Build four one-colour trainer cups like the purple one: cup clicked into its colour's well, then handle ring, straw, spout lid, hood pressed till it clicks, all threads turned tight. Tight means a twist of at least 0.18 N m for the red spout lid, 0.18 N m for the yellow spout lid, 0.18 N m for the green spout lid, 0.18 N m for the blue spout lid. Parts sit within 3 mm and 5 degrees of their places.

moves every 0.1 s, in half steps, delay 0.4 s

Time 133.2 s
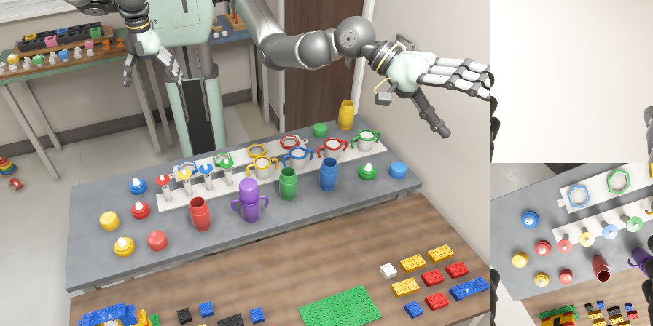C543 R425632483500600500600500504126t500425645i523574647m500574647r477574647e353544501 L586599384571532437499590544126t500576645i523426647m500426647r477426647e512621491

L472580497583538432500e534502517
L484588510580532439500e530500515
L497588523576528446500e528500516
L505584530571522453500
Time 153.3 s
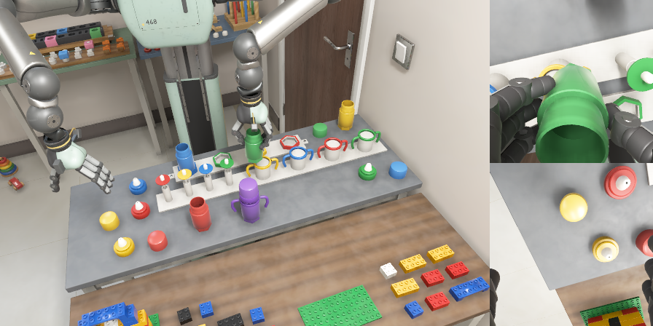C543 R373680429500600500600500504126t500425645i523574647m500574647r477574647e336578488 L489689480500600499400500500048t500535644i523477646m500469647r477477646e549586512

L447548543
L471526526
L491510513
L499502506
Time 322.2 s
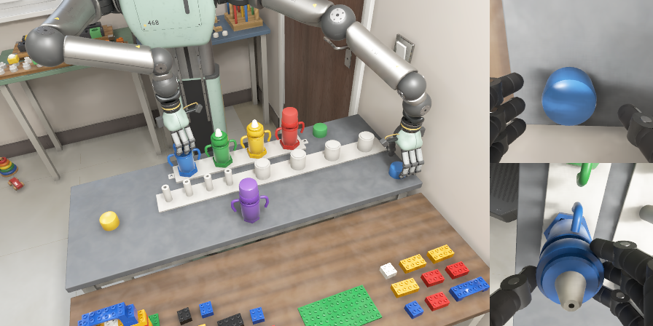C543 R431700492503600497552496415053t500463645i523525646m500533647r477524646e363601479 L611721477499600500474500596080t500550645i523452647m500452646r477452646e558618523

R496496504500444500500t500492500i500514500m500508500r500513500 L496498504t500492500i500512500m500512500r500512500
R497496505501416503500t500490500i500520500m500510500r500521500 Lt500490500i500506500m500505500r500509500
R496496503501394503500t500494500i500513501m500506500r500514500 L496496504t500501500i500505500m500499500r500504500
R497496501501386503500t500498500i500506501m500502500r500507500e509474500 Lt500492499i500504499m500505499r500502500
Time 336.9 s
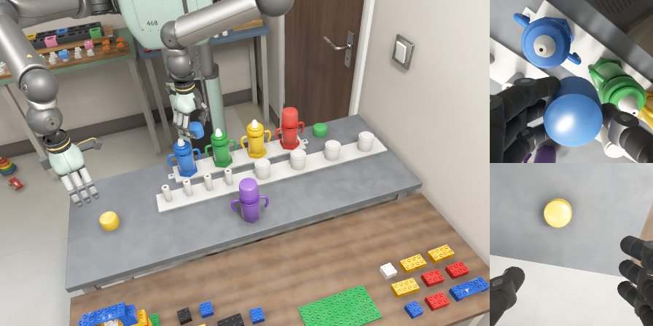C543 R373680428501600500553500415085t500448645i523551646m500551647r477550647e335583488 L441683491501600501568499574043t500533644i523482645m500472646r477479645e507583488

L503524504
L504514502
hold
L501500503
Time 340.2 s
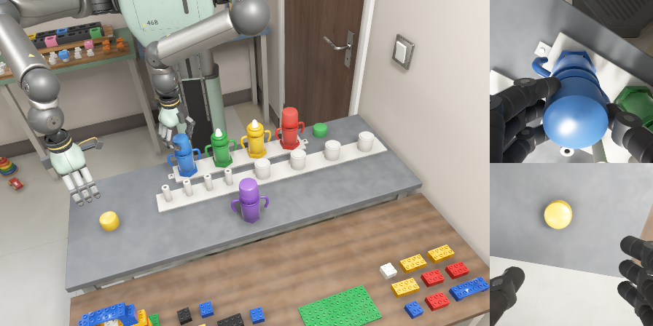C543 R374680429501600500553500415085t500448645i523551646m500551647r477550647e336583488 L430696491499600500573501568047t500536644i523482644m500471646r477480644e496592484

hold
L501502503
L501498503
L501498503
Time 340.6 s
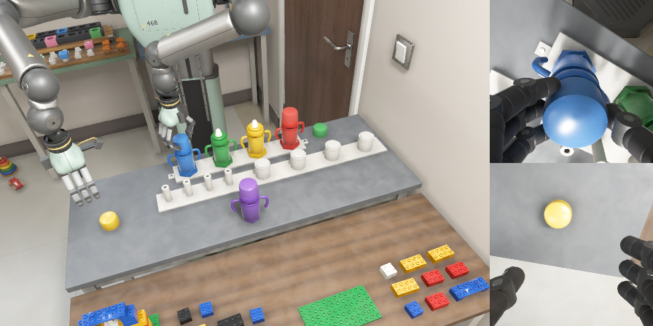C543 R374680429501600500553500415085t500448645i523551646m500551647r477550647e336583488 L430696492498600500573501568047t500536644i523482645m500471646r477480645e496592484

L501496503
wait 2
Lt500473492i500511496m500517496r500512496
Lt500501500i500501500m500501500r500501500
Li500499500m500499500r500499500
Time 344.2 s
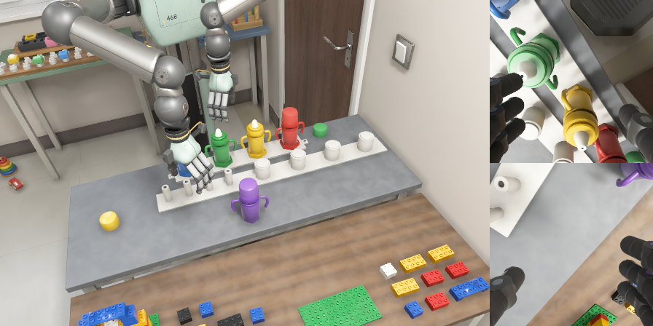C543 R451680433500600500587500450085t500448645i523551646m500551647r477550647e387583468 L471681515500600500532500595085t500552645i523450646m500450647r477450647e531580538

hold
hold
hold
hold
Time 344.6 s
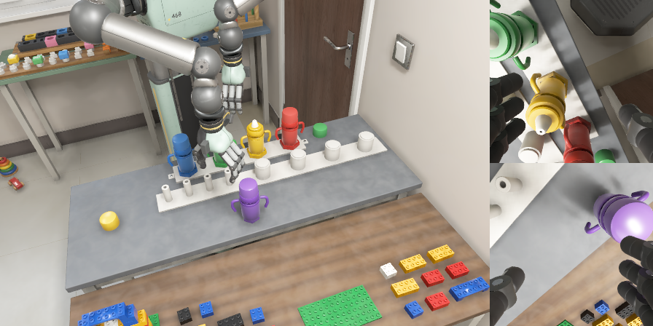C543 R469680440500600500592500461085t500448645i523551646m500551647r477550647e403583467 L479681524500600500521500598085t500552645i523450646m500450647r477450647e537580556

hold
R487498504t500499500m500501500r500501500 L513488506500510500500t500501500i500499500m500499500r500499500
R467498504t500497500i500502501m500502500r500503500 L530478508500522500500t500502500i500497500m500497500r500497500
R432498502500502500500 L563480513500548500500
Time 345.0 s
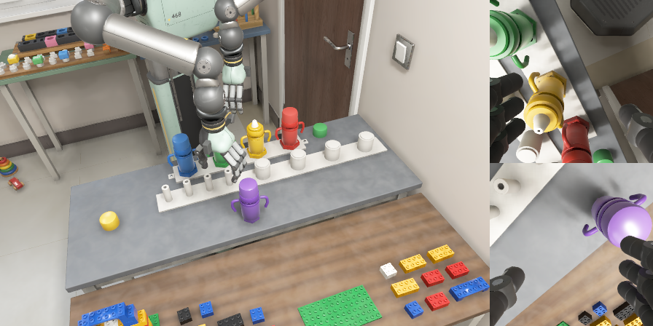C543 R469680440500600501592500461085t500448645i523551646m500551647r477550647e404583467 L479681524500600501521499598085t500552645i523450646m500450647r477450647e537580557

R399498501 L594488518500572500500e554472567
R384498500500502500500i500501500 L610494521500584500500e551466577
R379496500500502500500 L616496522500590500500e547472580
R377504501 L619498521500592500500e544484578
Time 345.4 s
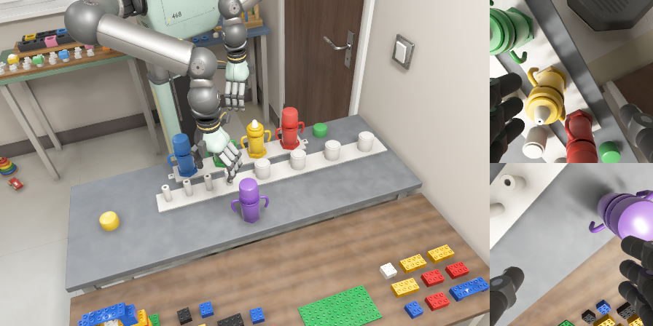C543 R464680440500600500592500461087t500447645i523552647m500552647r477552647e401582466 L484678525500600500533500594087t500553645i523448646m500448647r477449647e539578560

R379512500502502501500 L619500521500592500500e538490572
R382526499 L617508521500590500500e530494564
R381550501499502502500 L615520520500590500500e525502553
R381568501499504502500 L613534521501590498500e521512539
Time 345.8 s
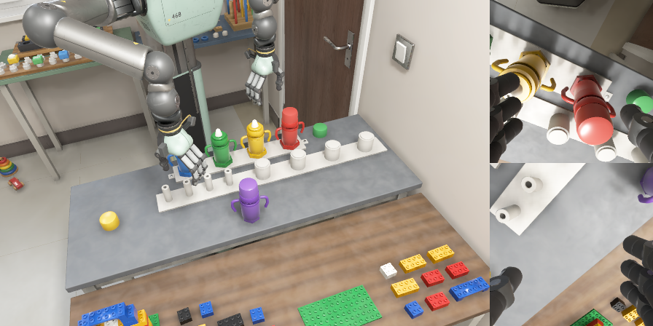C543 R438680439501600500592499460089t500446645i523553647m500552647r477553647e377582466 L509677529500600500583500555089t500554645i523447646m500447647r477447647e550572576

R379582500e421560532 L606558520499586497500e519526525
R371596498500502500500e420568538 L600582519498580499500e523556516
R371598498e433558540 L575596515500560500500e525582508
R384588500498502499500 L544604511500536500500e521600502
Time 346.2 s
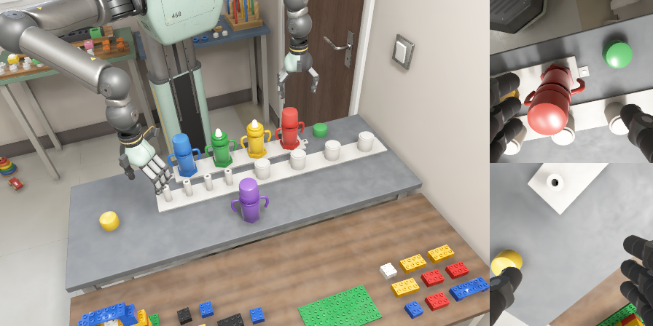C543 R412689439500600500591500458089t500446645i523553647m500552647r477553647e354587471 L534681533499600500599501490089t500554645i523447646m500447647r477447647e557571592

R417562501 L520598505499518497500e514598498
R450534502 L504588504e507586495
R479514503e496510503 L498562504498500499500e501562494
R495502502e503510499 L499536502
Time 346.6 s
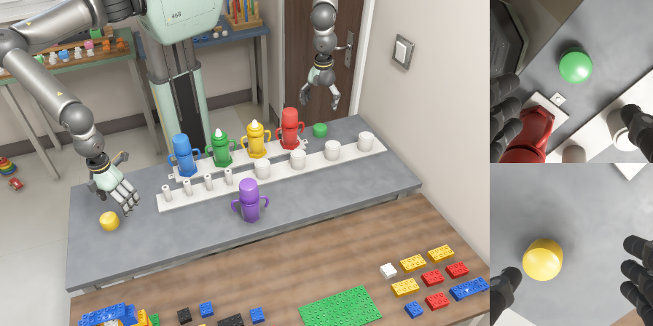C543 R384710438500600501590500457089t500446645i523553647m500552647r477553647e337600479 L553699536499600500582501442089t500554645i523447646m500447647r477447647e563582596

L499514502
hold
hold
R501498503
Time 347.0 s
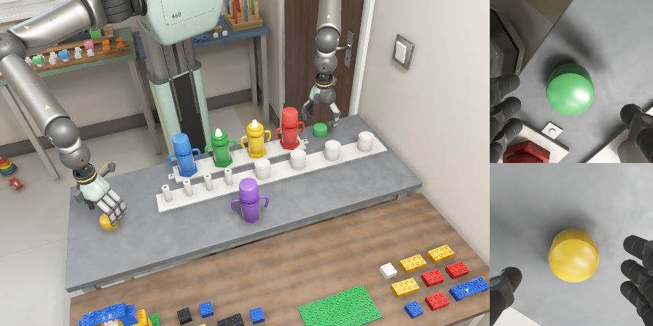C543 R374717437501600500590499456089t500446645i523553647m500552647r477553647e332604483 L555716536500600500579500439089t500554645i523447646m500447647r477447647e564600596

Rt500502500r500499500 L500500500t500497500i500502500m500501500r500501500
R501510503t500505500i500496500m500497500r500496500 L499510502t500494500i500505500m500504500r500505500
R502524501t500508500i500493500m500493500r500492500 L499524502t500491500i500509500m500508500r500508500e498530495
R502534501t500511500i500490500m500490500r500490500 L499534502t500490500i500511500m500510500r500510500e497542496
R502534501i500489500m500489500r500489500 L498536504t500492500i500511500m500511500r500511500e496538498
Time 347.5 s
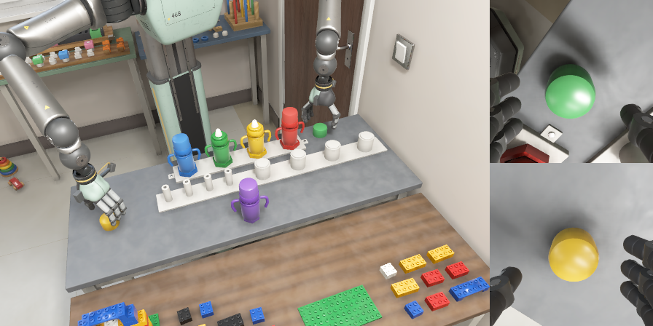C543 R374717437501600500590499456089t500446645i523553647m500552647r477553647e332604483 L555717536500600500579499439089t500554645i523447646m500447647r477447647e564601596

R501526503t500507500i500488500m500489500r500488500 L501528503t500494500i500512500m500511500r500512500e496522491
R500514504t500505500i500488500m500489500r500488500 L499516502t500495500i500512500m500512500r500512500
R501506503t500505500i500488500m500488500r500488500 L498506504t500494500i500512500m500512500r500512500
Rt500507500i500488500m500488500r500488500 Lt500492500i500512500m500512500r500512500
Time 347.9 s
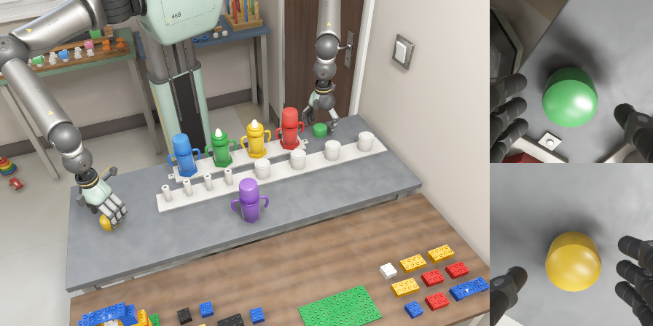C543 R374722437501600500590500456077t500452645i523547647m500547647r477546647e334606482 L555722536500600500579500439075t500547645i523455646m500454647r477454647e564606595

Rt500509500i500490500m500493500r500495500 Lt500490500i500505500m500506500r500505500
Rt500500499i500495500m500499500r500495500 Lt500501500i500505500m500500499r500505500
Rt500505499i500498499m500495498r500498499 Lt500486497i500505498m500509497r500506498
Rt500524494i500490497m500484496r500488497 Lt500468489i500515495m500521494r500516495
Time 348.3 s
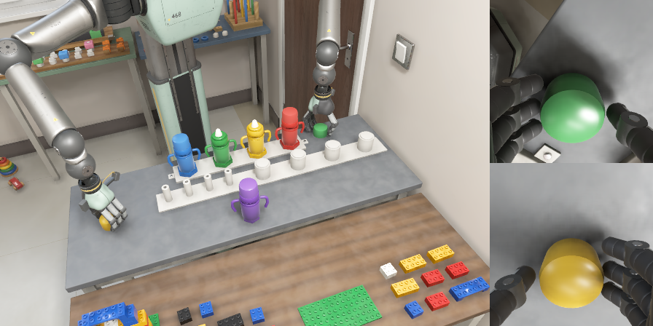C543 R374727437501600500590499456057t500459645i523533647m500534647r477533647e336607480 L555726536500600500579499439056t500540645i523469646m500467647r477468647e564609594

Rt500542484i500480493m500475492r500479493 L501498503t500453477i500523491m500529490r500523491
Rt500547477i500477491m500470489r500477491 L501490503t500454477i500523491m500531490
Rt500545478i500480492m500468489r500478491 L501480503t500455478i500525491m500534489r500523492
Rt500545478i500476491m500465488r500475491 L499454502t500457479i500526491r500523491
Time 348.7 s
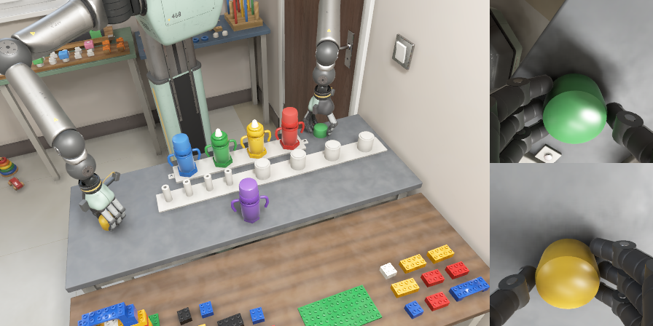C543 R375727437501600500590499456051t500461645i523525647m500530647r477526647e336607480 L555727536500600500579499439051t500537645i523476646m500469647r477476646e564609595

L499428502r500523491
Rt500543479 L500408500
L497398501
L477394493
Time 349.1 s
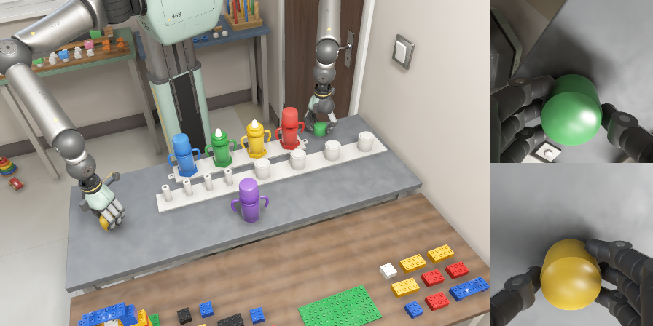C543 R375727437501600500590499456044t500468643i523521645m500530647r477522645e336607480 L555725536500600499579499439043t500531643i523478645m500470646r477479645e564608595

L451390482e492440485
L415390469500498500500e482436460
L388394460500496500500e470424440
L377412456502496501500e453414420
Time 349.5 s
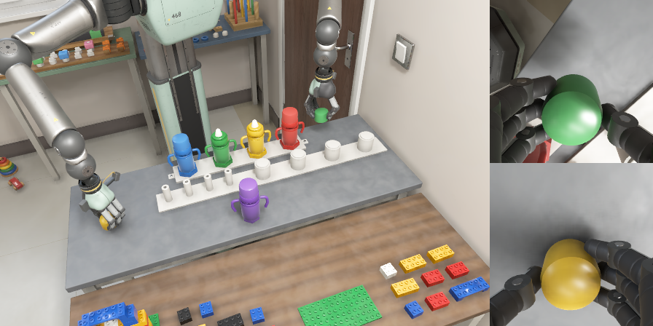C543 R375727437501600500590499456043t500468643i523520645m500529647r477521646e336607480 L554706536500600499579499439043t500531643i523478646m500471647r477480645e566598600

L370430455502496501500e442430411
L369456454e441466408
L369480454499496502500e436492403
L370494455499496502500e430502403
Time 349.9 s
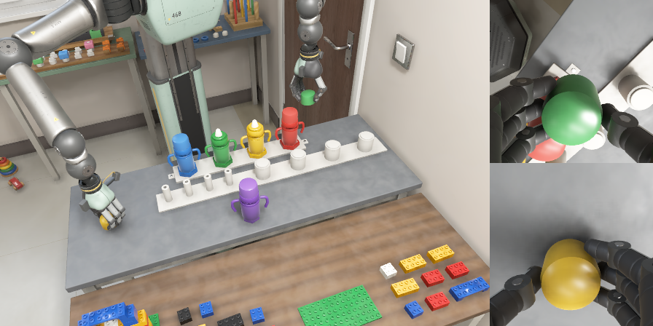C543 R375727437501600500590499456043t500468643i523520645m500529647r477521646e336607480 L537682530501600499580499440043t500531643i523479646m500471647r477480645e562584594

L370498455499496502500e418498405
L370500455e403486411
L372500456499498502500e399490420
L379516460499496502500
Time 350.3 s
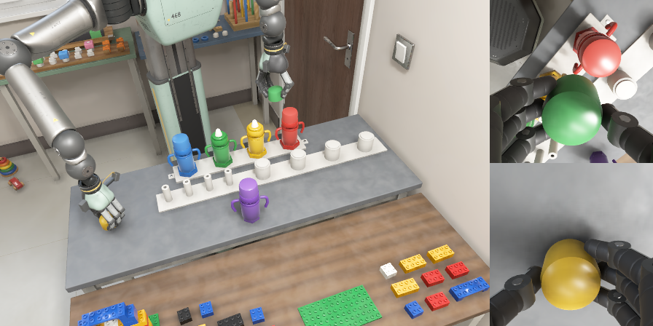C543 R374727437501600500590499456043t500468643i523520645m500529647r477521646e336607480 L508672519501600500582499442043t500531643i523479646m500471647r477480645e549574574

L394536465
Ri500477490m500466487r500475490 L428556475
L460568487
L484558496
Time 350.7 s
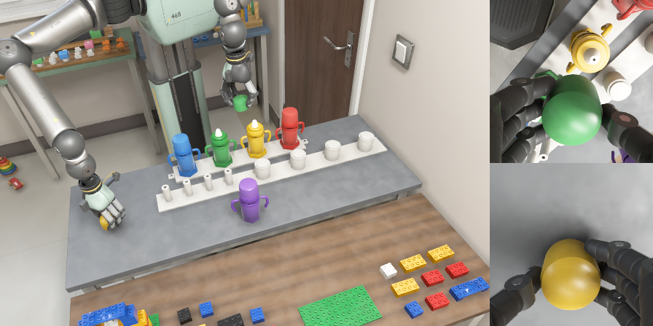C543 R375727437501600500590499456043t500468643i523520645m500529647r477521646e336607480 L479672508501600500583499444043t500531643i523479646m500471647r477480645e529571554

L496534503
L500514504
hold
R498498504 L501498503500498500500
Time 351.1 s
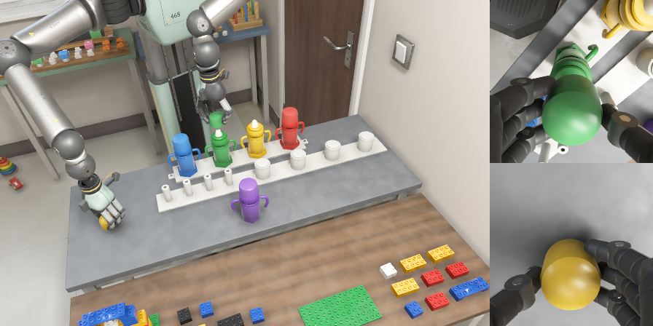C543 R374727437501600500590499456043t500468643i523520645m500529647r477521646e336607480 L462684501500600500584500445043t500531643i523479646m500471647r477480645e514581543

hold
L501500503
L504504504502500501500t500457480i500525489m500534487
L507508504504500502500
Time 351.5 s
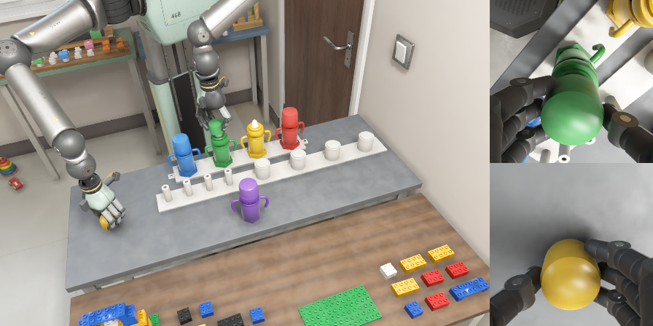C543 R375727437501600500590499456043t500468643i523520645m500529647r477521646e336607480 L461689501500600500584500445044t500532643i523478646m500470647r477480645e514584542

L505514503504500502500
L503520504
L501520503
L501518503
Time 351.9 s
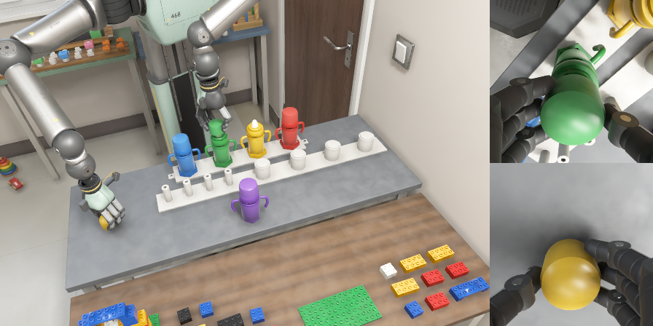C543 R374727437501600500590499456043t500468643i523520645m500529647r477521646e336607480 L461689501500600501584501446045t500532643i523478646m500470647r477480645e514585542

L501518503
L503520504e491508496
L503522504
L503528504t500455477i500524491m500532490
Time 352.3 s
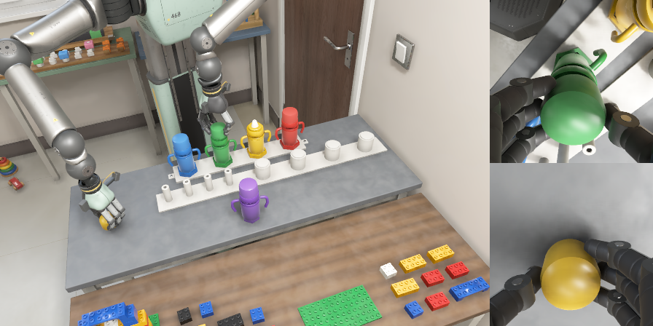C543 R374727437501600500590499456043t500468643i523520645m500529647r477521646e336607480 L462693501499600503584502446046t500533644i523478646m500469647r477480645e514588541

L505530503
L505530503
L505526503
L504520504
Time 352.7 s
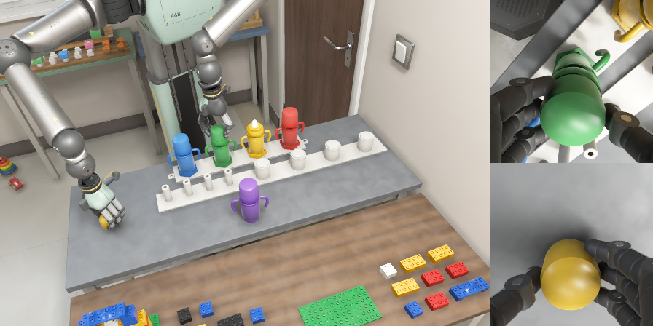C543 R374727437501600500590499456043t500468643i523520645m500529647r477521646e336607480 L462695501499600502584502446046t500533644i523478645m500469647r477480645e513588541

L503512504
L503506504
L503504504
hold
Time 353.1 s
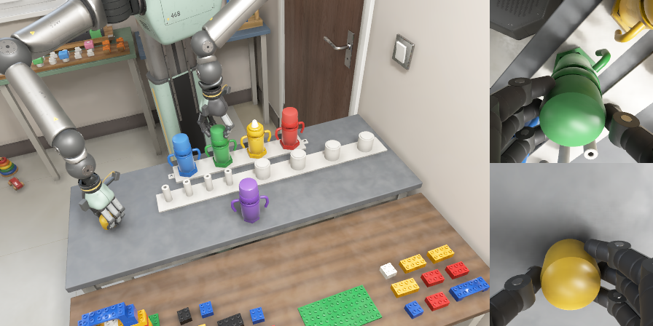C543 R374727437501600500590499456043t500468643i523520645m500529647r477521646e336607480 L462696501498600502584503446046t500533643i523478645m500469647r477479645e513589541

hold
Rt500543480i500476490r500475489 L503502504
L503498504
L503498504
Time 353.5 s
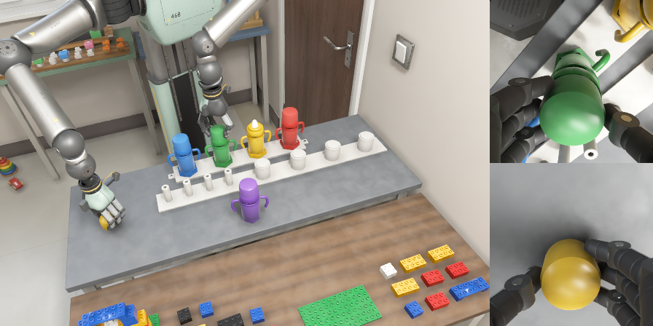C543 R374727437501600500590499456043t500468643i523520645m500529647r477521646e336607480 L462695501498600503584503446046t500533643i523477646m500468647r477479645e513589541

L503496504
hold
hold
Lt500475492i500513496m500517496r500512496
R501496503 Lt500499500i500501500m500501500r500501500
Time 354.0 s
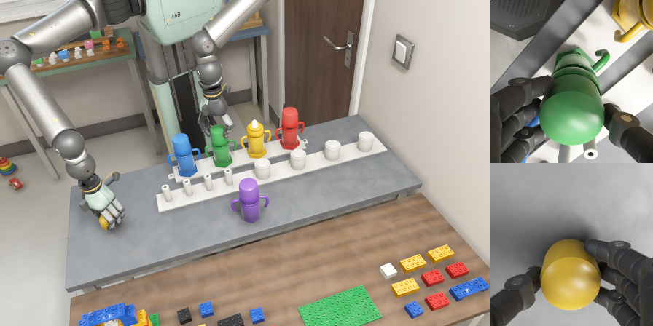C543 R374727437501600500590499456043t500468643i523520645m500529647r477520646e336607480 L462695501498600503584503446047t500533643i523477646m500468647r477479645e513588541

R503488504 Lt500501500i500499500m500499500r500499500
R507476508
R526452520
R549428531 Lt500500499i500499500m500499500r500500499
R579408548 L503488504t500504500i500495500m500496500r500496500
R602398564502498501500e517476484 L503474504t500509500i500487499m500493499r500487500
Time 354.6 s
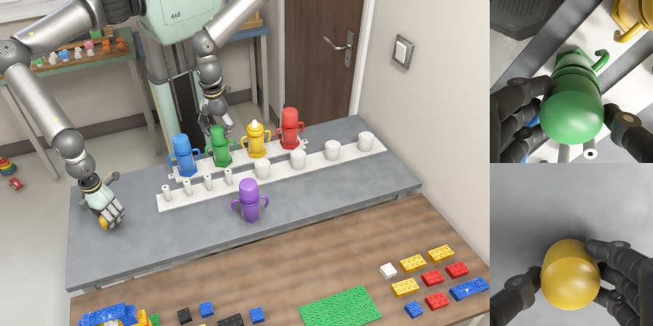C543 R375726437501600500590499456043t500468643i523520645m500529647r477520646e335607481 L462695501498600503584503446051t500535644i523475647m500466648r477477646e514588541

R612396572502496501500e533470474 L503450504t500513501i500480499m500491499r500479500
R618394572e551468465 L509432504t500513501i500483500m500490499r500479500
R615402573502498501500e568460458 L533434505t500513501i500487500m500490500r500485500
R615412573502496501500e588440454 L564448507i500492500r500492500
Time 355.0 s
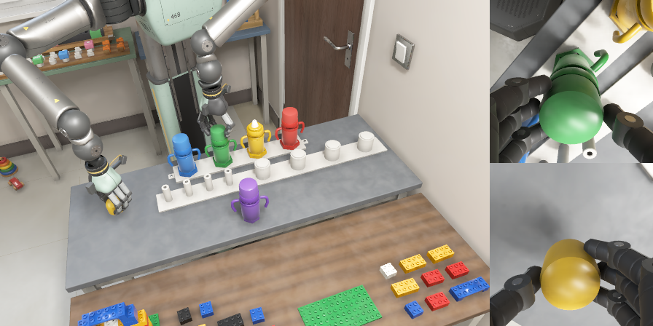C543 R385711443501600500590499456043t500468643i523520645m500529647r477520646e333604482 L462694501499600503584502446054t500536643i523473647m500464648r477474646e514588541

R615436573e606426457 L599470512t500505500
R617460574500498500500e619432463 L627488514t500501500
R617482574500498500500 L640498516498500499500t500499500
R614494572502498501500 L637498517t500498500
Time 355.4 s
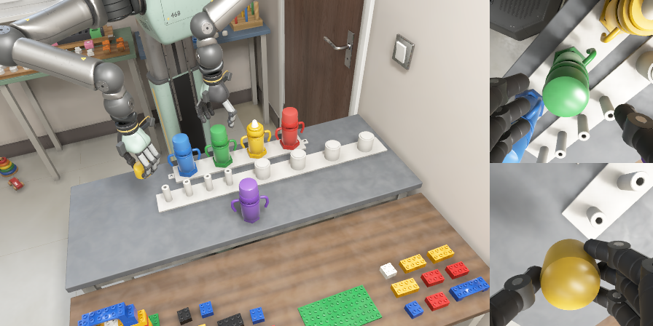C543 R410689459501600500591499458043t500468643i523520645m500529647r477520646e343596475 L466682502499600502584502446078t500550645i523454646m500454647r477453646e517579545

R614500572502496501500 L638498515
R612500572501496498500e636490496 L636498514e550492556
R615498575e637490508 L640498514499500497500e543492553
R615498575499498497500e636498519 L641498517e537500547
